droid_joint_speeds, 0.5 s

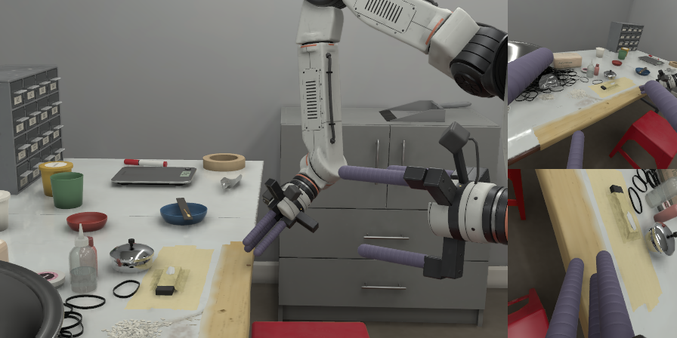R joints 136 48 -29 127 -74 60 60, 481 -436 43, 79 17 -58, 57 13 81, 19. L joints 124 67 35 123 61 -31 59, 574 106 298, 42 -90 -7, -84 -42 34, 116. Torso joints 768. Camera 1077 820 544, -42 -88 -24, -90 43 0

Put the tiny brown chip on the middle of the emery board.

[-0.07, 0.06, -0.02, -0.10, -0.36, 0.10, -0.51, 0.83, 0.00, 0.00, 0.00, 0.00, 0.00, 0.00, 0.00, 0.00, 0.000]
